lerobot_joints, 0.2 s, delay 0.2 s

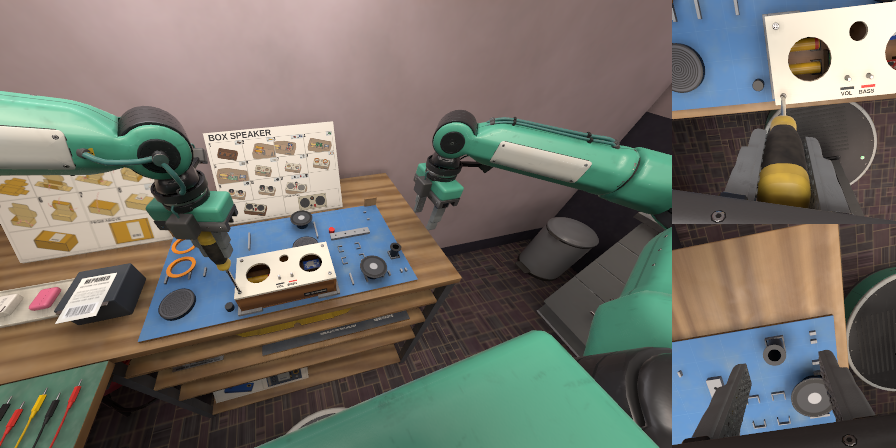R joints 100 73 -94 119 95 -93 140, 475 -376 179, 0 1 -100, -100 8 0, 55. L joints 128 30 -117 117 -63 71 54, 469 95 236, 1 0 -100, -35 -94 0, 29. Torso joints 580. Base. Camera 131 -28 575, 68 -23 -70, -32 -95 0
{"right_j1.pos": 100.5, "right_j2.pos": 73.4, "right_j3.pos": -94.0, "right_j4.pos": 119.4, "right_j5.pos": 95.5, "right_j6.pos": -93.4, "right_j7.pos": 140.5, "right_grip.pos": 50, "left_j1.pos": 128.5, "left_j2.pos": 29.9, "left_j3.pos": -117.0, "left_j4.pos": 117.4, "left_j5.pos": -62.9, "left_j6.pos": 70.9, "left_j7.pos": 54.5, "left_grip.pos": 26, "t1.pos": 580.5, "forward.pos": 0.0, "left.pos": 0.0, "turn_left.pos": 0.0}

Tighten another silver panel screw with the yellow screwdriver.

{"right_j1.pos": 100.4, "right_j2.pos": 73.4, "right_j3.pos": -94.1, "right_j4.pos": 119.3, "right_j5.pos": 95.4, "right_j6.pos": -93.3, "right_j7.pos": 140.5, "right_grip.pos": 50, "left_j1.pos": 122.0, "left_j2.pos": 32.4, "left_j3.pos": -110.5, "left_j4.pos": 117.4, "left_j5.pos": -66.8, "left_j6.pos": 76.0, "left_j7.pos": 5.2, "left_grip.pos": 0, "t1.pos": 580.9, "forward.pos": 0.0, "left.pos": 0.0, "turn_left.pos": 0.0}
